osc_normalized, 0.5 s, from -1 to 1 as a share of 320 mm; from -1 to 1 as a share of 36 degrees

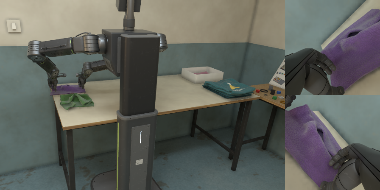R 544 169 47, 5 0 -100, 99 14 5, 36, tips 13 15 104, 17 63 106, 3 64 105, -10 64 103, -23 66 92. L 556 359 46, 5 -1 -100, -100 5 -5, 35, tips 12 -15 104, 17 -63 105, 3 -63 105, -11 -64 102, -23 -66 92. Base. Camera -1188 534 658, 83 -43 -36, -44 -90 6

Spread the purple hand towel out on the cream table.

[-0.001, 0.001, -0.011, 0.000, 0.000, 0.000, 0.12, 0.000, 0.000, 0.000, 0.000, 0.000, 0.000, 0.000, 0.000, 0.000, 0.000, 0.000, 0.000, 0.000, 0.000, 0.000, 0.000, 0.000, -0.012, 0.000, 0.000, 0.000, 0.14, 0.000, 0.000, 0.000, 0.000, 0.000, 0.000, 0.000, 0.000, 0.000, 0.000, 0.000, 0.000, 0.000, 0.000, 0.000, 0.000, 0.000, 0.000]
